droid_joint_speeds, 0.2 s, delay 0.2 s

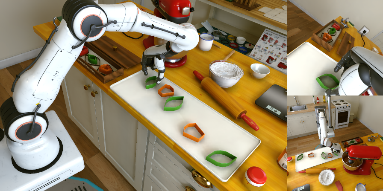R joints 4 33 83 11 90 -140, 633 90 963, -1 0 -100, -12 99 0, 38, tips 21 25 177, 21 108 178, 9 62 105, -14 57 94, -31 55 84. Torso joints 501. Base. Camera 39 -600 1649, 47 58 -67, 81 -58 6

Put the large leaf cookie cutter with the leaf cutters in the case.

[0.00, 0.04, 0.02, 0.03, -0.06, -0.02, 0.74, 0.000, -0.008, 0.000, 0.000, 0.003, 0.005, -0.001, 0.004, 0.005, 0.000, 0.000, 0.000, 0.001, 0.003, 0.006, 0.000, 0.000, 0.000, 0.00]
